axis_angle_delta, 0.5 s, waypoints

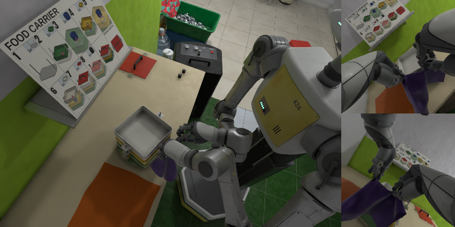R 434 -21 1078, 58 -22 -78, 69 -38 62, 0, tips 18 45 134, 26 57 137, 6 65 133, -11 55 131. L 505 38 1079, 15 -15 -98, -70 69 -21, 0, tips 18 -47 133, 28 -55 136, 7 -58 133, -11 -51 131. Base. Camera 646 309 1817, -21 -51 -83, -97 18 14

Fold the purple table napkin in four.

right position: 0.0 -0.2 0.0; rotation: 0.00 0.96 0.28 0.1; gripper: 0.0; thumb: 0.1 1.5 -0.6; index: -0.4 -1.4 -0.6; ring: 0.0 0.0 0.0
left position: 0.0 -0.1 0.1; gripper: 0.0; thumb: 0.1 -1.4 -0.6; index: -0.5 1.4 -0.5; middle: 0.0 0.0 0.0; ring: 0.0 0.0 0.0
base: 0.0 0.0 0.0
